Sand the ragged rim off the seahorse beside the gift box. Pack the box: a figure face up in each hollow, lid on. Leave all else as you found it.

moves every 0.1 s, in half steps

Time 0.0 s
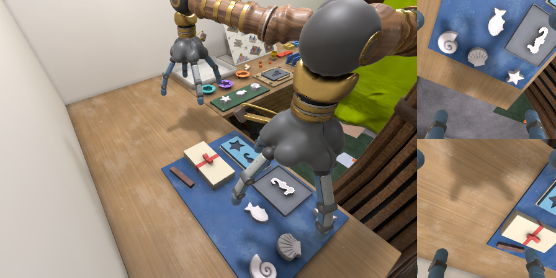C543 R482594430500600500532500405195t500390679i609500679m500609679r391500679e573530378 L537589313500600500468500595195t500610679i610500679m500390679r390500679e629526367

R503500503 L503500503
B499497502
B498490507
B496480514
B493470520
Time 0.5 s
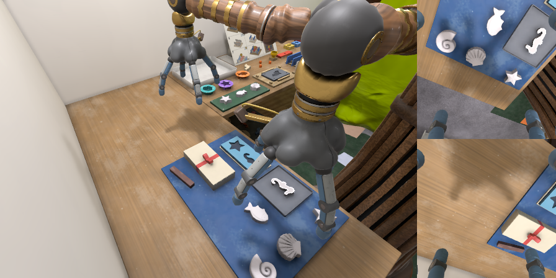C543 R479594430500600501534501406195t500390679i609500679m500609679r391500679e572530380 L538589315500600501466499594195t500610679i610500679m500390679r390500679e629526371

B491462526
B489455531
B489450534
B489448536
B489448536
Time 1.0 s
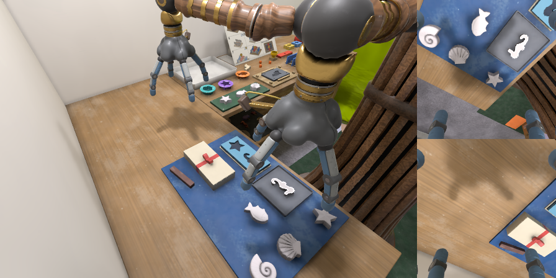C543 R470594433500600500546500411195t500390679i609500679m500609679r391500679e569531393 L542588326500600500454500589195t500610679i610500679m500390679r390500679e626526391

B490449536
B491451534
B492455531
B492461526
B493469521
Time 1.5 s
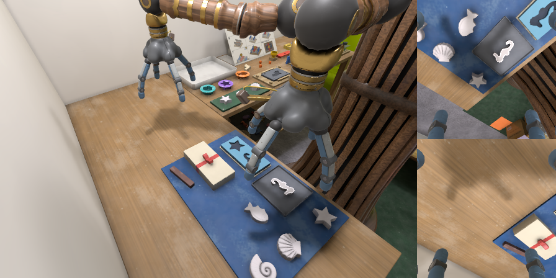C543 R458595433500600500556500417195t500390679i609500679m500609679r391500679e562531405 L543589336500600500444500583195t500610679i610500679m500390679r390500679e619526411

B495479515
B497489508
hold
hold
hold
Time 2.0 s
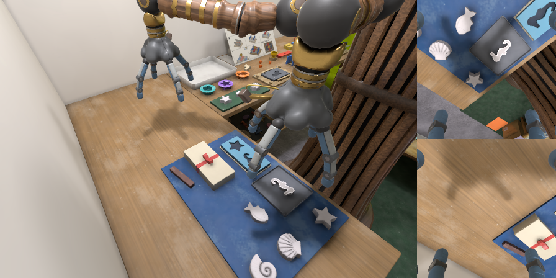C543 R457594432500600501558501419195t500390679i609500679m500609679r391500679e561531408 L544589336500600500442500582195t500610679i610500679m500390679r390500679e617526415

hold
hold
hold
hold
hold
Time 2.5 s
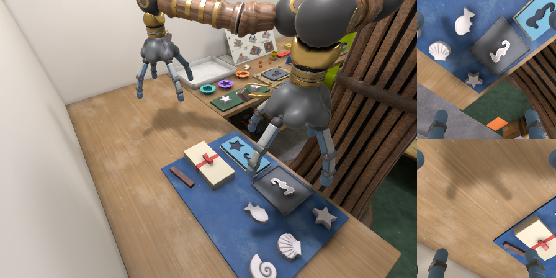C543 R457594433500600500558500419195t500390679i609500679m500609679r391500679e561531408 L544589337500600500442500582195t500610679i610500679m500390679r390500679e618526415

hold
R504498499 L504500499e483502475
Le495518461
Le503528452
Le504530448
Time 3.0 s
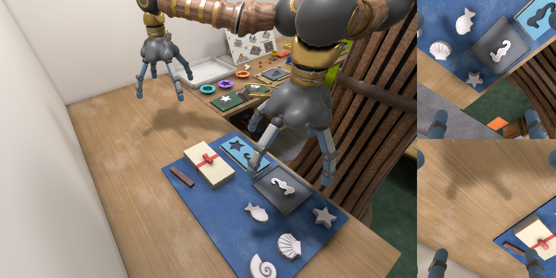C543 R457594433500600500558500419195t500390679i609500679m500609679r391500679e561531408 L544588337500600500442500582195t500610679i610500679m500390679r390500679e621531411

Le503528446
Le502524448
Le500522449
Le499518450
Le496516453
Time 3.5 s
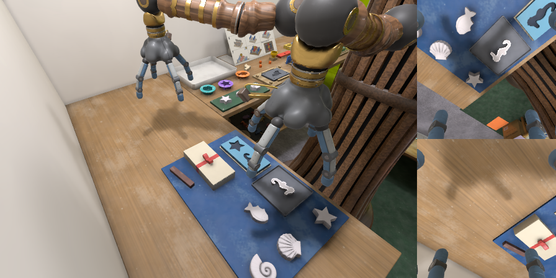C543 R457594433500600500558500419195t500390679i609500679m500609679r391500679e561531408 L544588337500600500442500582195t500610679i610500679m500390679r390500679e628540400

Le494512454
Le494510454
Le493508456
Le490506458
Le488504462
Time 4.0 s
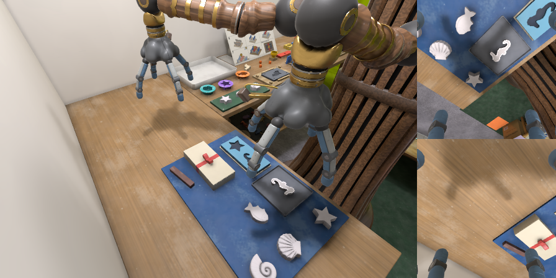C543 R457594433500600500558500419195t500390679i609500679m500609679r391500679e561531408 L544588337500600500442500582195t500610679i610500679m500390679r390500679e634546389

Le488502465
L504502499e488500465
Le486498467
Le486498469
Le485498471
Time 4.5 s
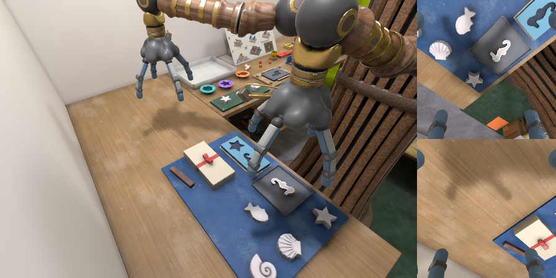C543 R457594433500600500558500419195t500390679i609500679m500609679r391500679e561531408 L544589337500600500442500582195t500610679i610500679m500390679r390500679e637549380

Le483498472
Le483496475
Le483496475
Le483494475
Le483494475
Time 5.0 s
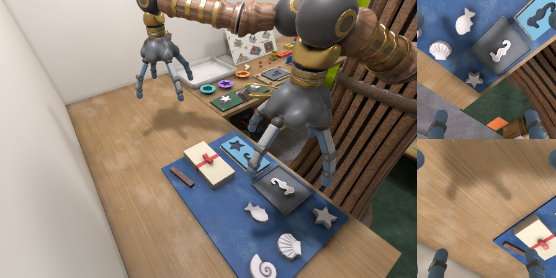C543 R457594433500600500558500419195t500390679i609500679m500609679r391500679e561531408 L544588337500600500442500582195t500610679i610500679m500390679r390500679e640551373

Le483494475
Le483494478
Le481494479
Le482494476
Le482494476
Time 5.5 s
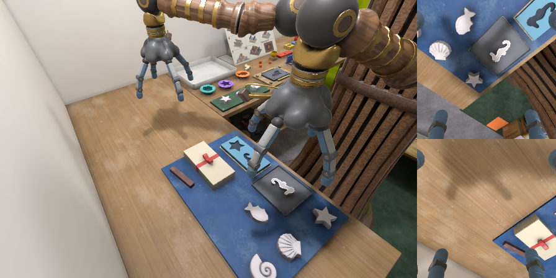C543 R457594433500600500558500419195t500390679i609500679m500609679r391500679e561531408 L544589337500600500442500582195t500610679i610500679m500390679r390500679e641552367

Le483494478
Le483494478
Le482492476
Le482492476
Le483492475
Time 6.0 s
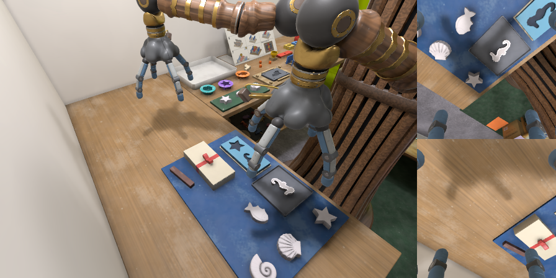C543 R457594433500600500558500419195t500390679i609500679m500609679r391500679e561531408 L544589337500600500442500582195t500610679i610500679m500390679r390500679e642552362

Le483492475
Le483492475
Le482492473
hold
Le482492473
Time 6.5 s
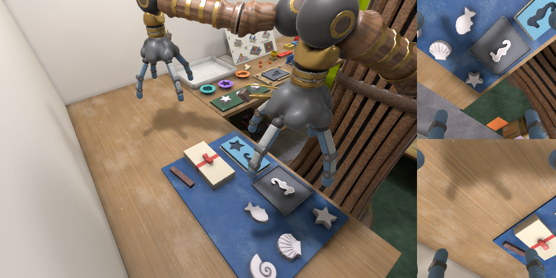C543 R457594433500600500558500419195t500390679i609500679m500609679r391500679e561531408 L544589337500600500442500582195t500610679i610500679m500390679r390500679e643552357

Le484492466
Le483490469
Le482490471
Le483490469
Le483490469
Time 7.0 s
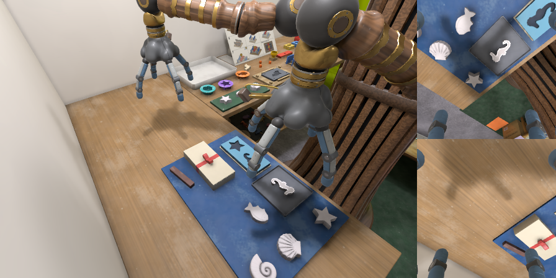C543 R457594433500600500558500419195t500390679i609500679m500609679r391500679e561531408 L544589337500600500442500582195t500610679i610500679m500390679r390500679e644552352

Le484488466
Le484488466
Le484488464
R512502495t500505500i495500500m500495500r505500500 L506502498503500503500t500494500i494500500m500506500r506500500
R524506484500502500500t500511500i489500500m500489500r511500500 L509502492505502506500t500489500i489500500m500511500r511500500
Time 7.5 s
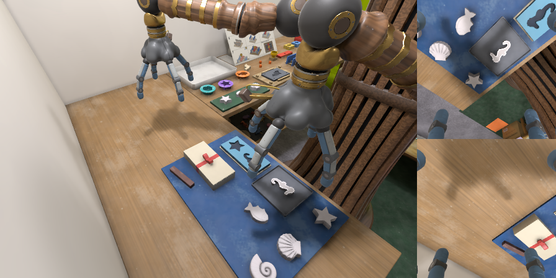C543 R458594432500600500558500418193t500394679i606500679m500606679r394500679e561531408 L544589337499600501442498582192t500606679i606500679m500394679r394500679e646552347

R543512467500506500500t500511500i489500500m500489500r511500500 L516502488511504512500t500489500i488500500m500512500r512500500
R561516448500510500500t500509500i489500500m500489500r511500500e542508478 L524504479517504517500t500491500i489500500m500511500r511500500
R573520438500510500500t500506500i489500500m500489500r511500500e555510475 L529508472521506521500t500494500i489500500m500511500r511500500
R579522432500510500500t500505500i489500500m500489500r511500500e559508479 L529508469524506524500t500495500i489500500m500511500r511500500
R582524433500512500500t500506500i489500500m500489500r511500500e559506482 L529508472524506524500t500495500i489500500m500511500r511500500
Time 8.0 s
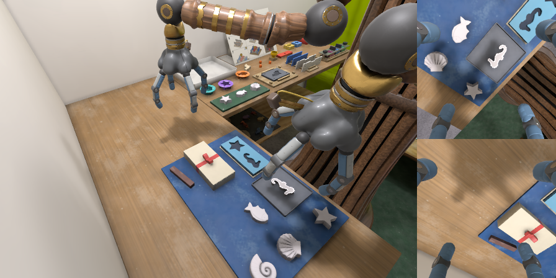C543 R475599416499600501550501413161t500407679i588500679m500588679r412500679e579537405 L549590331481596520449473582160t500592679i587500679m500413679r413500679e657555351

R579526432499512499500t500507500i489500500m500489500r511500500e556504482 L529508472524506524500t500493500i489500500m500511500r511500500
R579526432500512497500t500508500i489500500m500489500r511500500e553502482 L529508472524504524500t500492500i489500500m500511500r511500500
R580526434500512497500t500508500i489500500m500489500r511500500e551498482 L526508472523504523500t500491500i489500500m500511500r511500500
R580526434499510496500t500509500i489500500m500489500r511500500e549494480 L526510472523506523500t500491500i488500500m500512500r512500500
R579526432499510499500t500509500i489500500m500489500r511500500e546490480 L529510472524506524500t500491500i488500500m500512500r512500500
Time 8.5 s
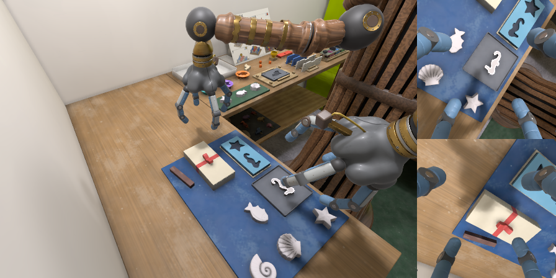C543 R496606398499600501540501408131t500421679i571500679m500571679r429500679e602540402 L556591323463583542463445575130t500579679i570500679m500430679r430500679e666557355

R579524432499512499500t500509500i488500500m500488500r512500500e546488480 L527510473524506524500t500491500i488500500m500512500r512500500
R580524434500512497500t500509500i488500500m500488500r512500500e544486480 L527508473524506524500t500491500i488500500m500512500r512500500
R579524435500510497500t500510500i488500500m500488500r512500500e540484478 L527510473523506523500t500490500i489500500m500511500r511500500
R578524434499510499500t500511500i487500500m500487500r513500500e540482478 L526510475523504523500t500488500i495500500m500505500r505500500
R578524434499512499500t500512500i487500500m500487500r513500500e537480478 L524510473524504524500t500488500i496500500m500504500r504500500
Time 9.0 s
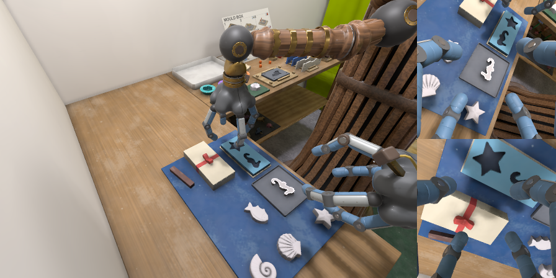C543 R517612379499600500529500404097t500436679i553500679m500553679r447500679e621538400 L562593316449560561482423561099t500563679i556500679m500444679r444500679e669557354

R579524435500512497500t500512500i487500500m500487500r513500500e534478478 L524508473524506524500t500493500i499500500m500501500r501500500
R579524435499510499500t500513500i487500500m500487500r513500500e530478479 L524508476523506523500t500498499i492500498m500508498r508500498
R577524437500510500500t500513499i494500499m500494499r506500499e528478480 L524510476523506523500t500497500i499500500m500501500r501500500
R577524437500512500500t500513499i495500499m500495499r505500499e524478479 L524510476523506523500t500496499i496500499m500504499r504500499
R577524437500512500500t500503499i497500499m500497499r503500499e518478478 L524510476523506523500t500491498i491500498m500509498r509500498
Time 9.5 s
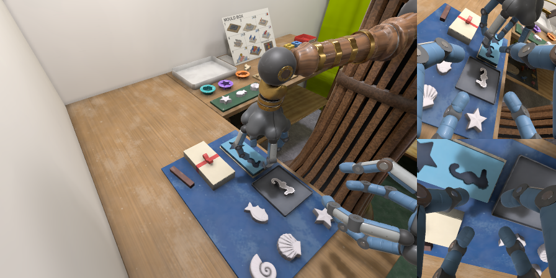C543 R539619360499600500518501402063t500457679i539500679m500539679r461500679e637532398 L568594308442531575505409542086t500555678i551500678m500449678r449500678e668556346

R576526435499510499500t500502499i492500498m500492498r508500498e514478480 L524508476521506524500t500499500i501500500m500499500r499500500
R576530438499510499500t500501500i499500500m500499500r501500500e508480479 L523508477523506523500t500500501i504500501m500495501r496500501
R567534446500510500500t500503501e501484480 L521508479521506521500
R553538458500510500500t500503501 L518506484516504518500m500497501
R536538471t500504501 L515504490512504513500
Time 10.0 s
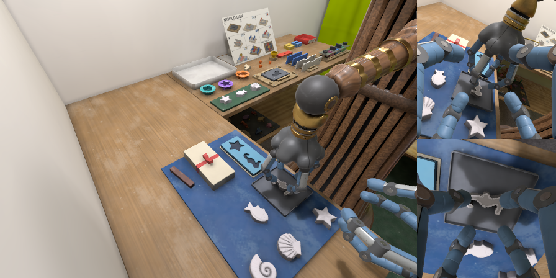C543 R556628344500600501509501400059t500459679i537500678m500537678r463500678e646528396 L574595302442504581525406523087t500553679i553500679m500446679r447500679e663552333

R518534490499504499500t500503499i496500499m500496499r504500499 L509502495509502508500i501500500r499500500
R506522500t500507497i489500496m500489496r511500496 L504500499504502504500
Rt500501500i501500501m500501501r499500501
R503502503
hold
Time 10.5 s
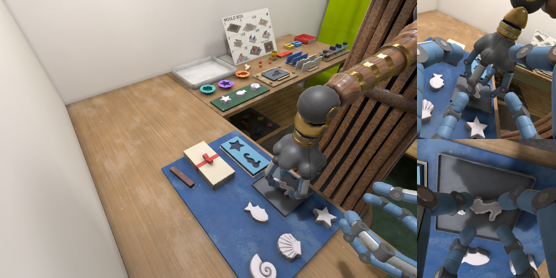C543 R557632344500600500508500400053t500463678i535500678m500535678r465500678e645528396 L575595301443499582529406519087t500553679i553500679m500446679r447500679e661551329

hold
Ri501500500m500501500r499500500
hold
R501500504
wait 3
R500506503
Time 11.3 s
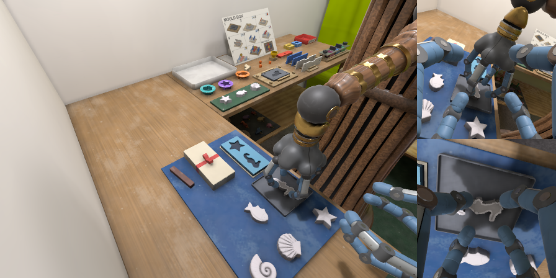C543 R557632344500600500508500400056t500462679i538500679m500538679r462500679e645528397 L575595301443500582529406520087t500553679i553500679m500446679r447500679e661551329

R498512504
R498518504499500501500
R501522504
R501522504
R501518504
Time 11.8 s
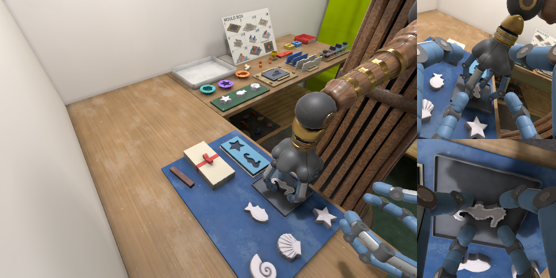C543 R557637344500600500508500400056t500462679i538500679m500538679r462500679e643530398 L575595301443500582529406520087t500553679i553500679m500446679r447500679e661551329

R503512503
R501506501
hold
R501502504
hold
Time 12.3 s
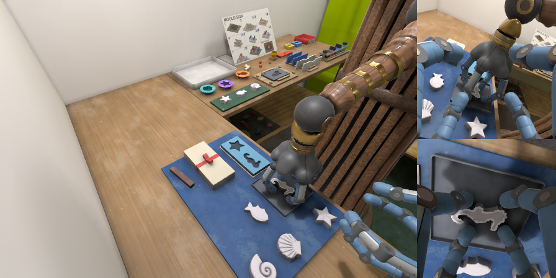C543 R557638344500600500508500400056t500462679i538500679m500538679r462500679e642531398 L575595301443500582529406520087t500553679i553500679m500446679r447500679e661551329

hold
Rt500503500i497500500m500497500r503500500
Rt500505500i495500500m500495500r505500500
Rt500505500i495500500m500495500r505500500
Rt500505500i494500500m500494500r506500500
Rt500505500i494500500m500494500r506500500
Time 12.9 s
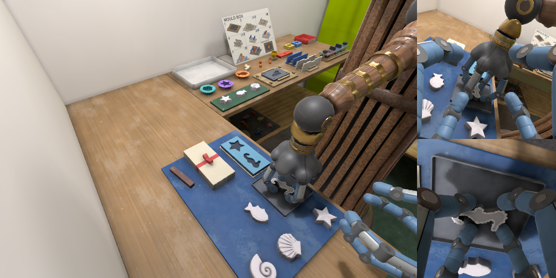C543 R557638344500600500508500400045t500468679i532500679m500532679r468500679e642531398 L575595301443500582529406520087t500553679i553500679m500446679r447500679e661551329

Rt500505500i494500500m500494500r506500500
Rt500501500i494500500m500499500r506500500
Ri499500500r506500500
Rt500499499i500500499r506500500
Rr506500499
